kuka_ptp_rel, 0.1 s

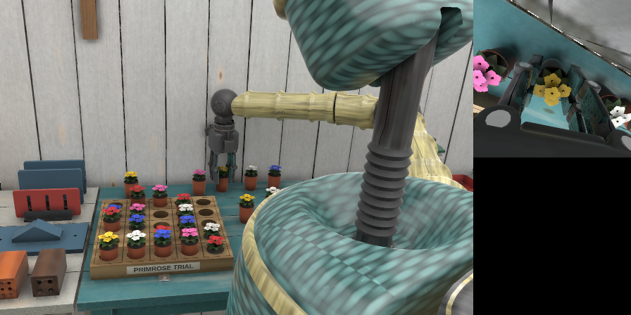R joints 106 49 71 83 101 84 -135, 858 -370 903, 1 0 -100, -23 -97 0, 38. Torso joints 544. Base. Camera -198 382 1475, 74 -56 -37, -59 -81 5

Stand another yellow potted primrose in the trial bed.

PTP_REL {A1 0.30, A2 -0.05, A3 0.04, A4 -0.01, A5 0.16, A6 0.29, A7 0.03}
GRIP(35.1)
